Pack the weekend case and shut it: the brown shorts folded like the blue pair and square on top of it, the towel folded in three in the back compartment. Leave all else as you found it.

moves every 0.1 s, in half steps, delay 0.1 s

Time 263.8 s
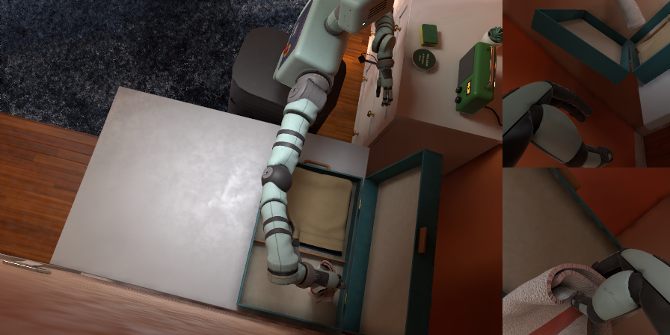C572 R571782265535593491590464476003t514534602i519549605m505551605e526781339 L642833435508588453484547587045t513490604i518432605m503432605e648837542

hold
hold
hold
hold
R502492513
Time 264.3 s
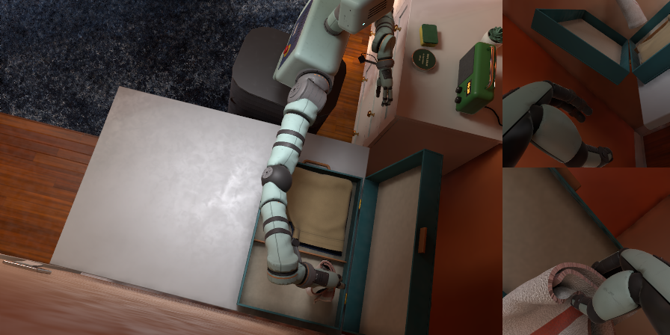C572 R571782265535593491590464476003t514534602i519549605m505551605e526781339 L642833435508588453484547587045t513490604i518432605m503432605e648837542

R506498513
R509502512
R512504512
R516506512
R517508510
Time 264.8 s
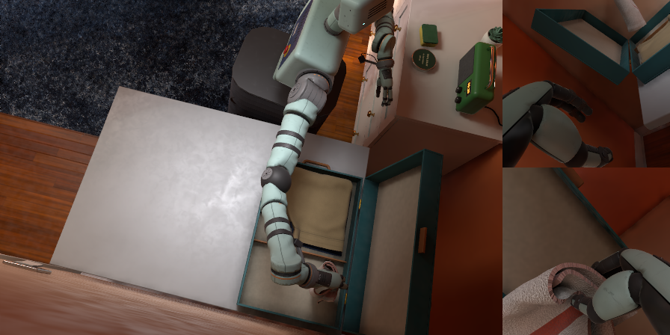C572 R574785265536593491590463477003t514534602i519549605m505551605e526783339 L642833435508588453484547587045t513490604i518432605m503432605e648837542

R517510510
R517512510
R517512510498500496500
R515512509
R515516509
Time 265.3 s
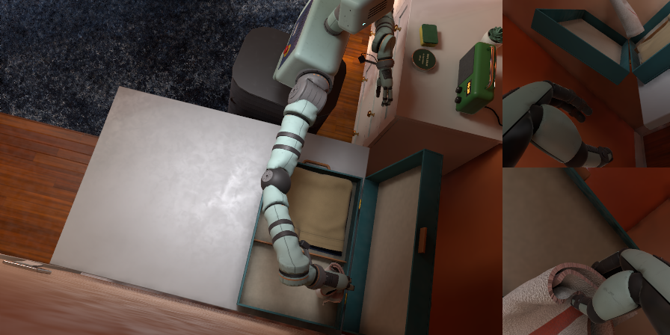C572 R579790264536593490590463477003t514534602i519549605m505551605e526786339 L642833435508588453484547587045t513490604i518432605m503432605e648837542

R513518510
R511520509
R509522508
R508526510
R508528510501500498500
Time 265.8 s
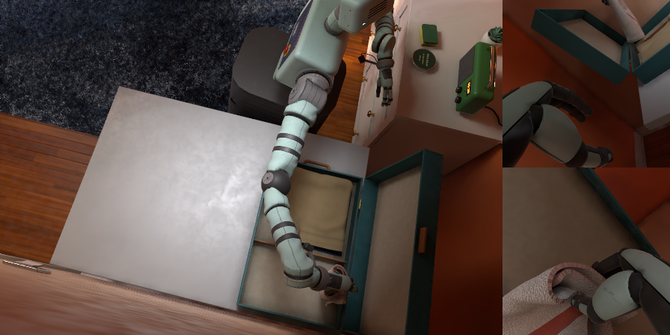C572 R583796263536593490590462477003t514534602i519549605m505551605e527790339 L642833435508588453484547587045t513490604i518432605m503432605e648837542

R506528509
R505528510
R503530511
R501528510
R495528511
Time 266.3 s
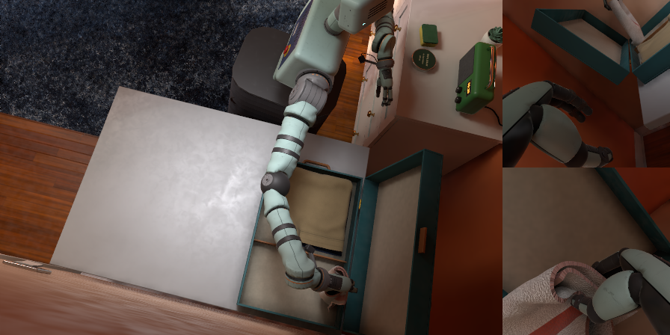C572 R585803263536593490590462476003t514534602i519549605m505551605e527794339 L642833435508588453484547587045t513490604i518432605m503432605e648837542

R493530512
R490528513
R488526512
R486524512
R483524513
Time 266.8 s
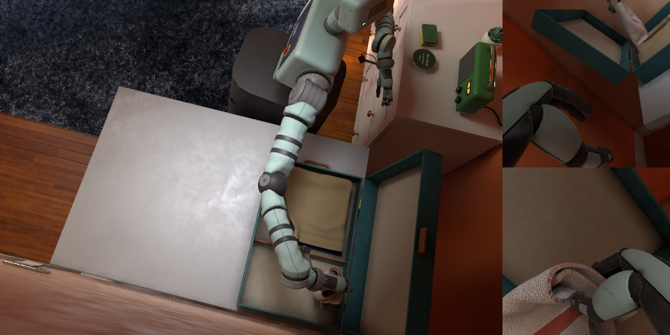C572 R583809263537593490589462477003t514534602i519549605m505551605e526799340 L642833435508588453484547587045t513490604i518432605m503432605e648837542

R480522514
R478522513
R478522513
R481520512e521500492
R481520512
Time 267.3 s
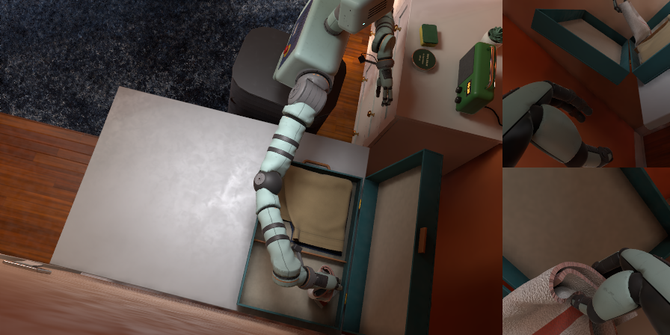C572 R577815265537592490589462477003t514534602i519549605m505551605e522803343 L642833435508588453484547587045t513490604i518432605m503432605e648837542

R478520513
R479520511500500500500
R479520511
R479520511
R479520511
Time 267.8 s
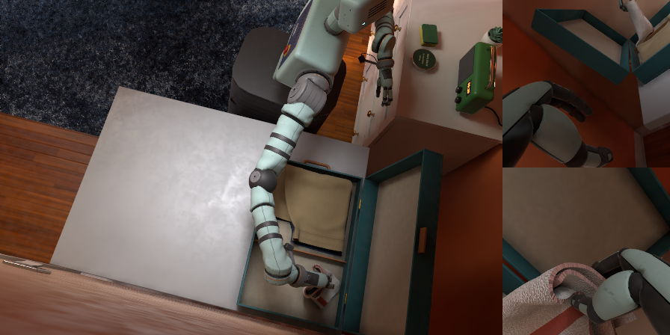C572 R572820266536593490589462476003t514534602i519549605m505551605e519805345 L642833435508588453484547587045t513490604i518432605m503432605e648837542

R479520511
R479518511
R479518511
R480520509
R483518508
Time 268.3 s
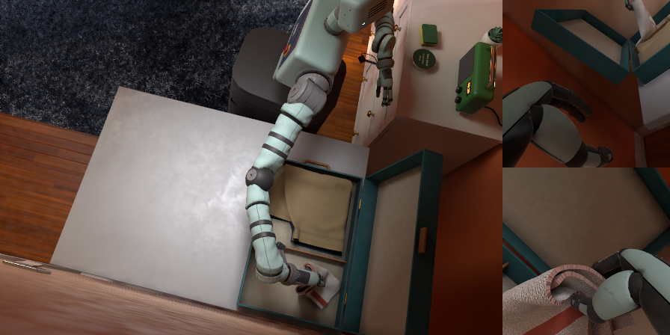C572 R567824267536593490590462476003t514534602i519549605m505551605e516808347 L642833435508588453484547587045t513490604i518432605m503432605e648837542

R485514510
R486512508
R489512507
R493508508
hold
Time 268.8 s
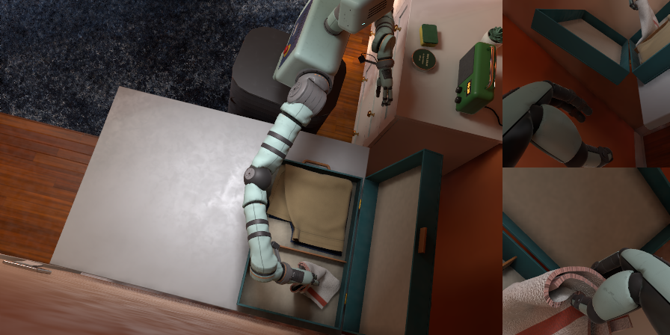C572 R563828268537593490589462476003t514534602i519549605m505551605e515810349 L642833435508588453484547587045t513490604i518432605m503432605e648837542

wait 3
R499502506
R500502507
R500502507
hold
hold
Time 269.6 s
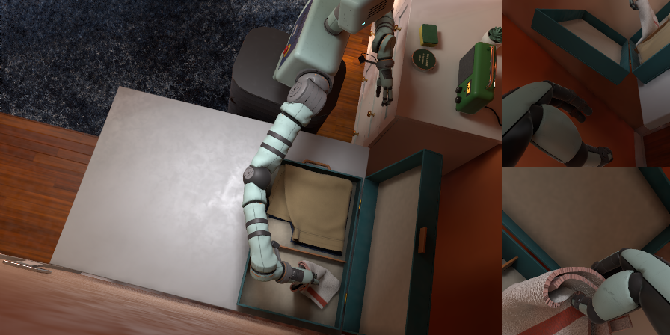C572 R564828269536593490590462476003t514534602i519549605m505551605e515810349 L642833435508588453484547587045t513490604i518432605m503432605e648837542

R494506506
R490510508
R486514508
R483518508
R482520510
R480520509
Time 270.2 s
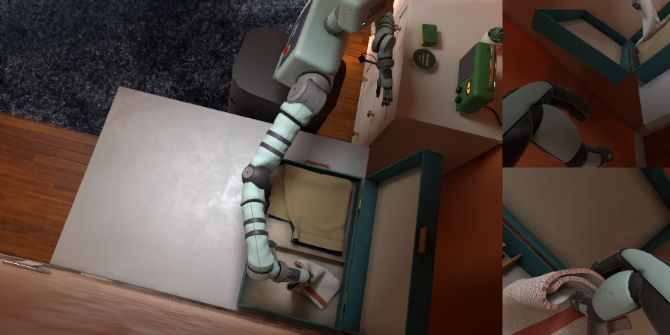C572 R561830270536593490589462476003t514534602i519549605m505551605e514811350 L642833435508588453484547587045t513490604i518432605m503432605e648837542

R480520509
R480522509
R479522508
R478522510
R478522510502500501500
